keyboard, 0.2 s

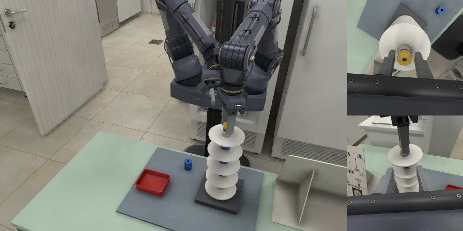R 153 491 807, 2 37 -93, -100 0 -2, 43. L 156 508 685, 0 100 0, -17 0 99, 37. Base. Camera 824, -1 56 83, 100 2 0

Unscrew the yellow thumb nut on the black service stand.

L> e23
